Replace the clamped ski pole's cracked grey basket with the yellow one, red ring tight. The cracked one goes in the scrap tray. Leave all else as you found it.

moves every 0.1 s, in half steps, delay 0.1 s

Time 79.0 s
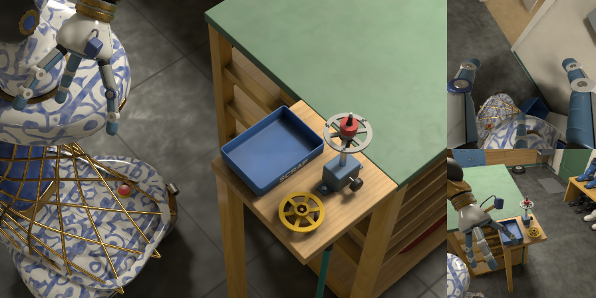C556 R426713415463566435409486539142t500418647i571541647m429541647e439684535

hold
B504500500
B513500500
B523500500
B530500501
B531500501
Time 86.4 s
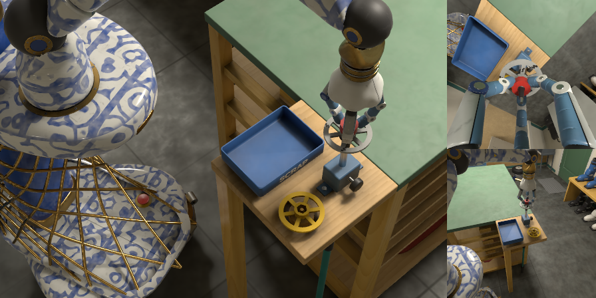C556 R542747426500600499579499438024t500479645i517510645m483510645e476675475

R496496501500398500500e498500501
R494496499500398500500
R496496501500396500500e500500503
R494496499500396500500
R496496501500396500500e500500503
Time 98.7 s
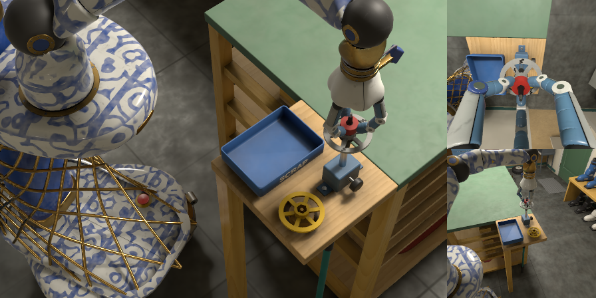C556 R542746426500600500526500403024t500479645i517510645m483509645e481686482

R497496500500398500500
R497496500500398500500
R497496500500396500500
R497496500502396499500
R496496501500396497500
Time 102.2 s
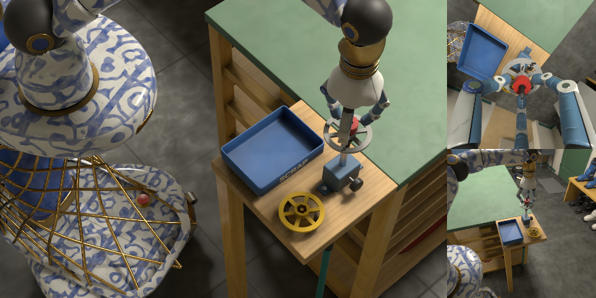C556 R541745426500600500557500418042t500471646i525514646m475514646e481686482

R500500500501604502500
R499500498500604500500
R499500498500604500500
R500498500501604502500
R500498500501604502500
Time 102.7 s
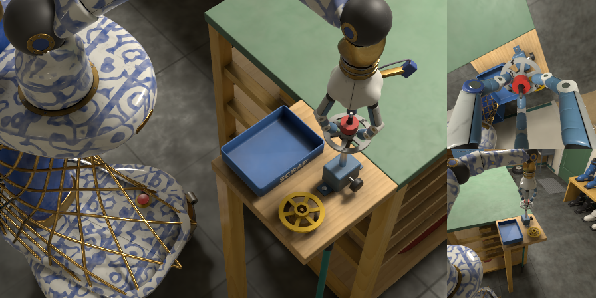C556 R541745426500600500462500407042t500471646i525514646m475514646e483690483

R500500500500590500500t500505500i496498500m504498500e499494498
R500500500500564500500t500510500i491495500m509495500
R500498500500540500500t500503499i495497499m505497499
R500500500500520500500t500512495i483490492m516490492
R500500500500508500500t500522488i473485482m527484482
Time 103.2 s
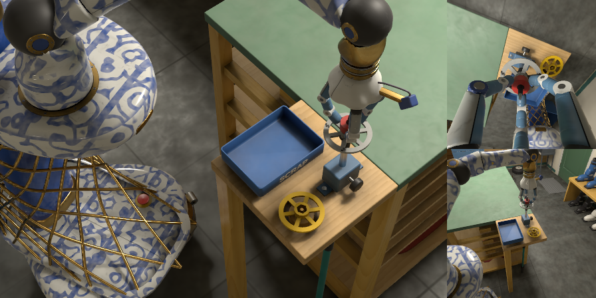C556 R541745426500600500410500455029t500477647i519511646m481511646e483690483

Rt500529483i467482474m533480474
Rt500522488i474485482m526484482
Rt500518491i478488486m522486486
hold
R499496498500478500500
R499496498500436500500
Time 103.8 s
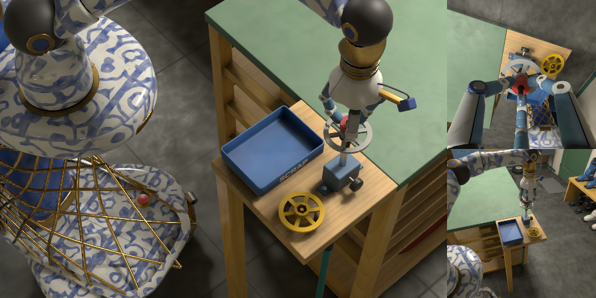C556 R541746426500600500409500459025t500479645i517510645m483511645e483690483

R500496500499406498500
R498496501499396498500t500521489i475485483m526485482
R498496501499396498500t500524487i472483480m529483479
R497496500500396500500t500527485i469481476m532481475
R497496500500396500500
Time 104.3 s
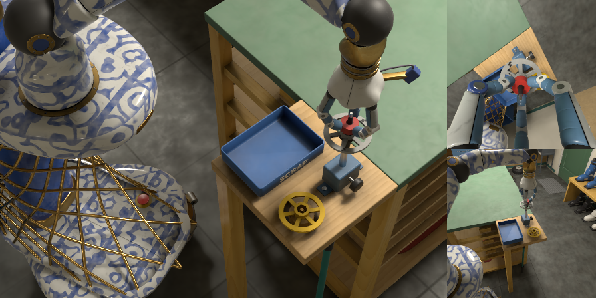C556 R542746426500600500468500405025t500479645i517510645m483510645e482687482

R497494500500398500500
R497494500500398497500m531481476
R497494500500396497500
R497494500500396500500
R497494500500396500500
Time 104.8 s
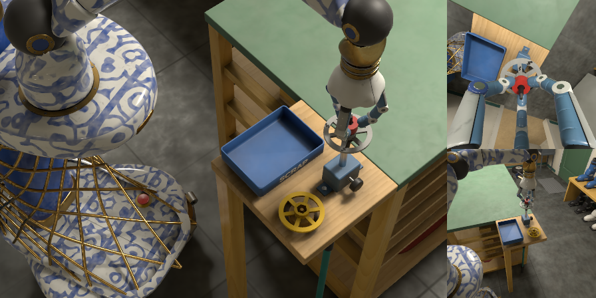C556 R542746426501600500562500421024t500479645i517510645m483511645e480682481

R497494500499396498500
R497494500499398498500
R497492500500398500500
R497492500500396500500
R497492500499396498500
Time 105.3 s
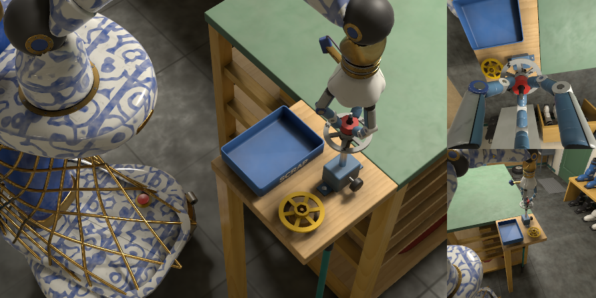C556 R542745426500600500600500508024t500480645i517510645m483511645e478678478

R497492500500398497500
R497492500502398499500
R499492498500396500500e494492492
R499492498499396498500t500525485i469481475m531480475e496494495
R499492498499396498500e497498502
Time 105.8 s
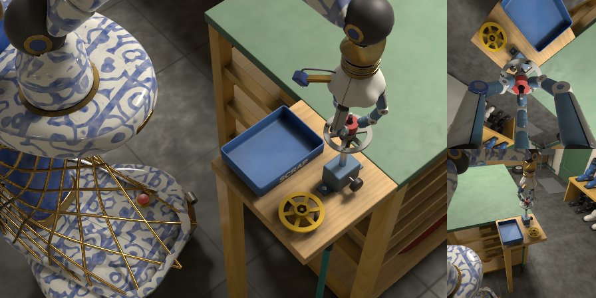C556 R542745426500600500548500588024t500480645i517510645m483511645e476675475

R499492498499396498500e497496500
R497492500499396498500e495488491
R500498500500420500500
R500498500500464500500
R498500501500492500500
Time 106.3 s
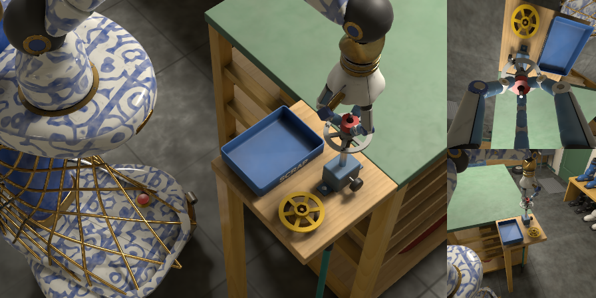C556 R541744426500600500459500591024t500479645i517510644m483510645e475673474

Rt500523487i472483479m529481478
R500500500t500518492i478486486m523485485
Rm522485485
Rt500518491
R500500500i478487486
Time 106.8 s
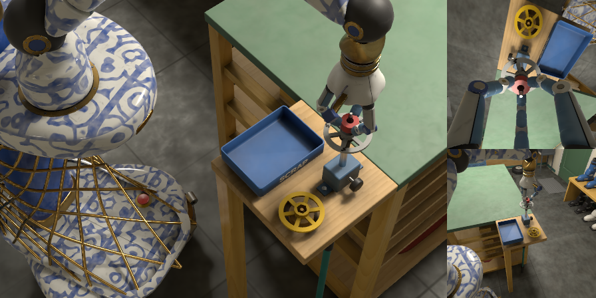C556 R541744426500600500456500590025t500478645i517510645m483510645e475673474

hold
hold
R500494500
R500484500
R500468500
R500456500
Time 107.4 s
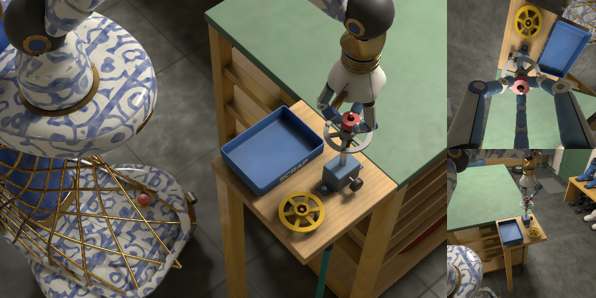C556 R541742426500600500456500590025t500478645i517509645m483510645e475672474

R499448506
R501448517
R503460539500502500500
R503476559
R503500577501504502500
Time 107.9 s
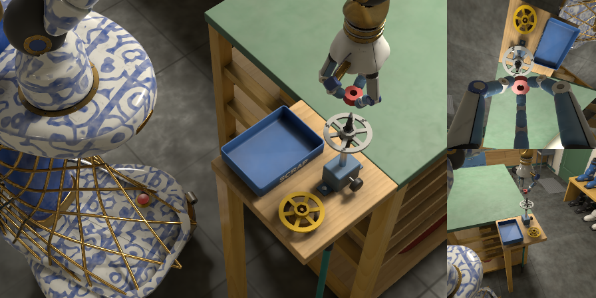C556 R542730432500600499457501590025t500478645i517509645m483510645e473669474

R503524587501506502500
R504544589
R503556584500504500500i479487486
R502564583500506500500
R502566580
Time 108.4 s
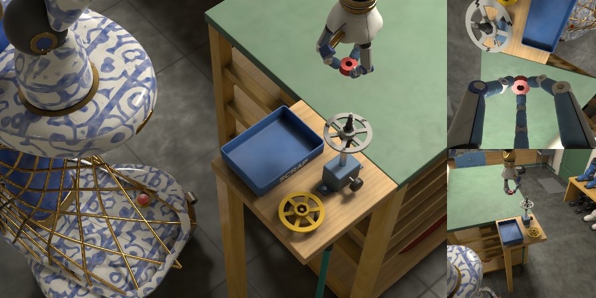C556 R543740455500600500461500592025t500478645i517509644m483510645e470669488

R504570569500504500500t500522488i476485484m526484482
R502578554t500525486i473483480m529483478
R500588536t500522488i476485484m525484482
R499594518t500524486i473483480m528482478
R499596506502502499500t500527484i470482477m531481475
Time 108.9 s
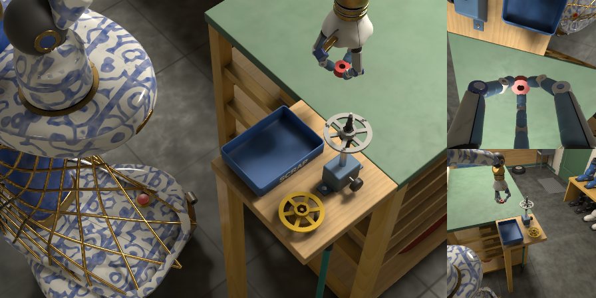C556 R544762470500600499463500593024t500479645i517509644m483510645e471676499

R500594500
R499580498
R500564500
R500546500
R500528500
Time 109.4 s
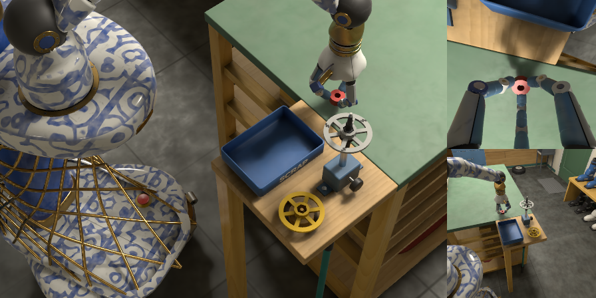C556 R544784471500600500463500593024t500479645i517509644m483510644e476687501

R499516498t500524486i472483479m528481478
R500508500t500519490i478487486m522485485
R500504500t500518491i479487487m521485486
hold
hold
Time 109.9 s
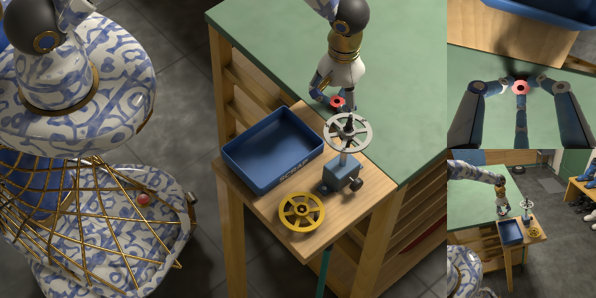C556 R544788471500600500463500593025t500478645i517509644m483510645e477689501

Rt500510496i489493495m512492494
R500500500500502500500t500501500i499500500m501500500
Rt500499500i501500500m499500500
R500500500500498500500t500499500i501500500m499500500
R500494500t500498499i501501499m499500499
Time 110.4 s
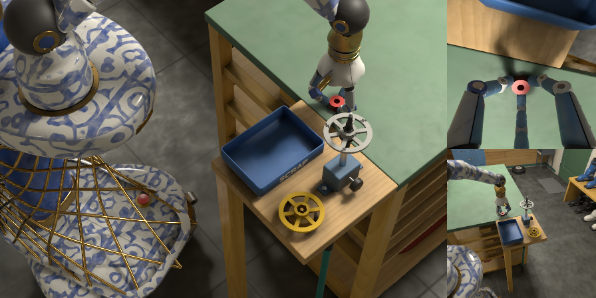C556 R544788471500600500464500593029t500476646i519510645m481511645e477689501

R500482500t500498500i502501500m498501500
R500460500500502500500t500497500i503502500m497502500
R500440500500504500500i503502500m497502500
R500420500500508500500t500498501i504502501m496502501
R499404498501510502500t500498501i504502501m497502501
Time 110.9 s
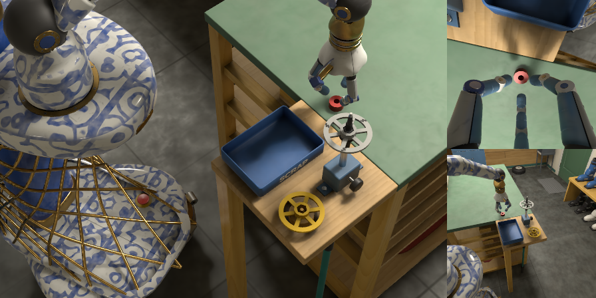C556 R544777471501600500465500594036t500473646i522512645m478513645e475685501

R499396496501510502500t500498501i503502501m497502501
R501396492498512501500t500501501i500500501m500500501
R500404477498510501500t500505498i494497498m506497498
R498414458501510502500t500502500i499500500m501499500
R497426436501508502500
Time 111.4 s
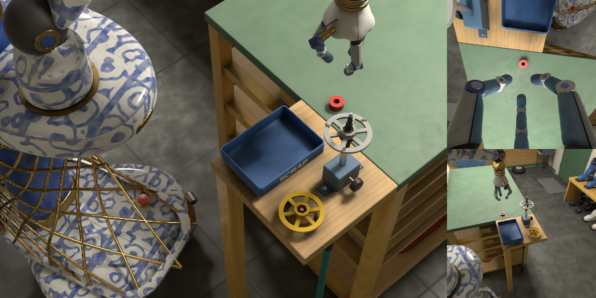C556 R544750467501600500475501597035t500474646i522512645m478513646e469674499

R498436420500508500500i502501501m498501501
R497442413500508500500t500499500
R496444408500506500500
R496456406500506500500
R495470407
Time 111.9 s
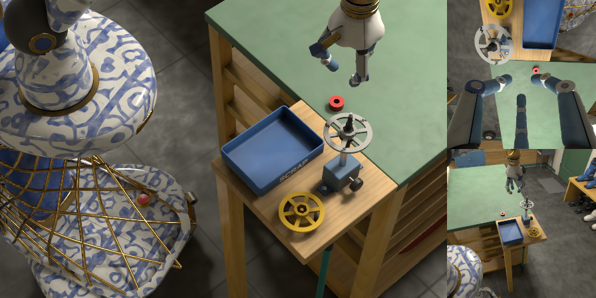C556 R543733444501600500482500598038t500473646i524513646m477513646e471669486

R495494417500502500500
R498516433
R499538457
R500552477
R498558491
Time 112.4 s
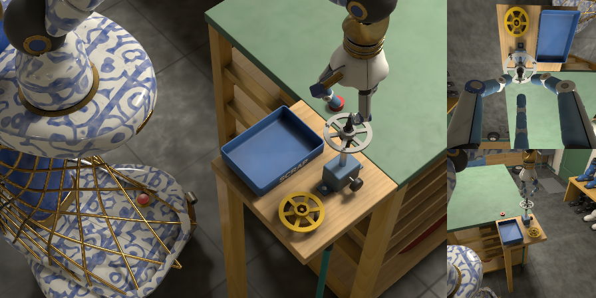C556 R542736427500600500484500599038t500473646i524513646m477513646e475672474

R499554498
R501544502
R501534502e503506500
R500522500
R497512500500502500500t500502500i498499500m502499500
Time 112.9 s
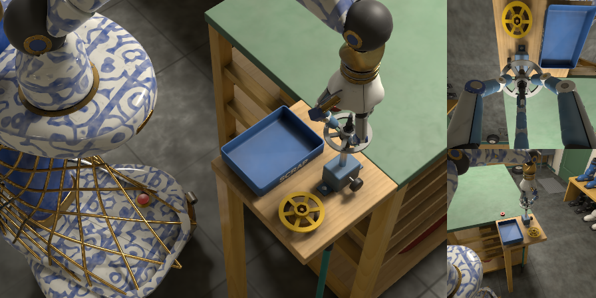C556 R542749426500600500484500599038t500473646i524513646m477513646e477676475

Rt500508500i493496500m507496500
R500500500500502500500t500507500i495497500m505497500
Rt500506498i493496497m508496497
Rt500512494i484491491m517491491
Rt500519490i476486485m525486485
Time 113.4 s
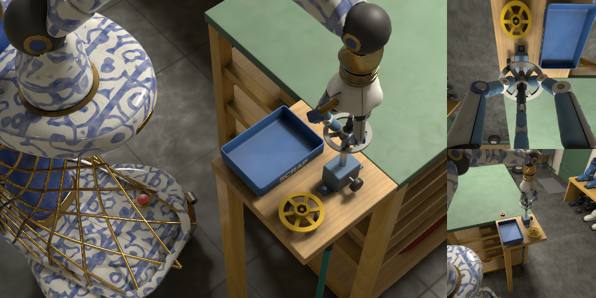C556 R541750426500600500485500599025t500480646i518510646m482510646e477676475

Rt500519490i476486485m525486484
R500498500m524486485
R500492500
R500484500t500518491
R500472500
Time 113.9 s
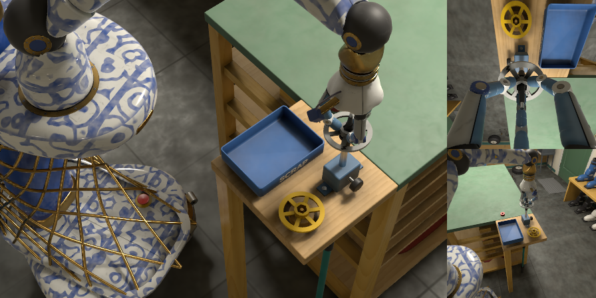C556 R542749426500600500485500599023t500481645i518509645m483509645e477676475

R500460500
R500448500
R497440500
R490440503500502500500
R479446509500504500500
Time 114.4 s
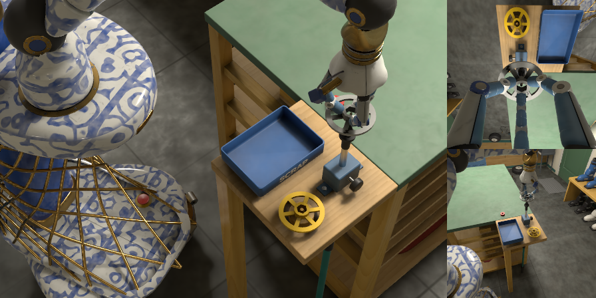C556 R541736426500600500485500599023t500481645i518509645m483509645e475672474

R461462518500506500500
R444484526501508502500
R432516534501512502500
R428546535498512501500
R434572532498510501500
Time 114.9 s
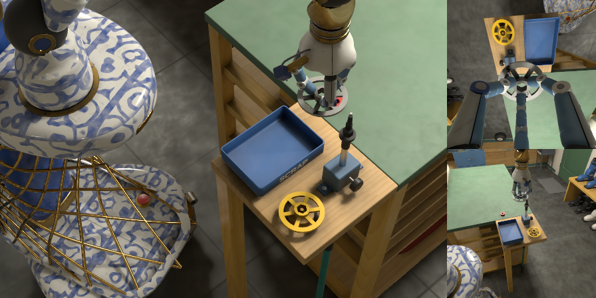C556 R528733433501600500494500600023t500481645i518509645m483509645e465662482

R440590527500510503500
R447602524500510503500
R452602523500508503500
R458592518498506501500
R467578513500506500500
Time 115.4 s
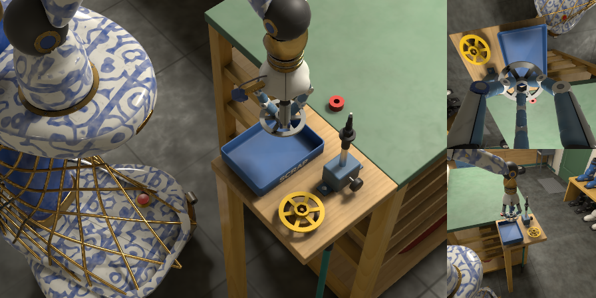C556 R513758440500600500502500600023t500481645i517509645m483509645e460661492

R477554510
R487532506500502500500
R494514505
hold
hold
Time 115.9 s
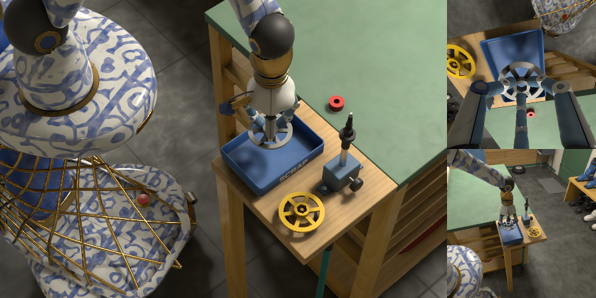C556 R508769442500600500505500600023t500481645i517509645m483509645e462663494

hold
R500508497
R502520496
R505536493
R505546493
R503550495
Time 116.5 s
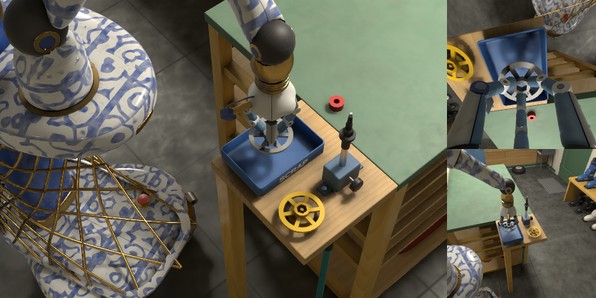C556 R509774441500600500504500600023t500481645i517509645m483509645e465665493

R500548497
R500538500
R500528500
R500518500
R499512498
